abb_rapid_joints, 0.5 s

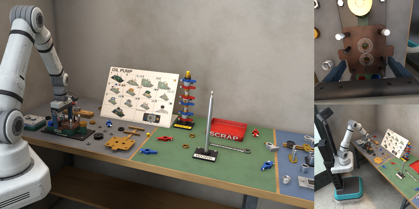R joints -45 33 115 1 32 -75, 401 337 852, 0 1 -100, -87 -49 0, 106. Torso joints 483. Base. Camera -112 -967 1459, 62 70 -35, 76 -65 3
MoveAbsJ [-44.6,32.9,114.8,0.5,32.1,-75.5], vmax, fine, tool0;
g_MoveTo 105.5;
Set_torso [483.2];
Set_base [0.0,0.0,0.0];

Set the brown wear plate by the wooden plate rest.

MoveAbsJ [-44.6,31.8,114.8,0.5,33.1,-75.4], vmax, fine, tool0;
g_MoveTo 85.5;
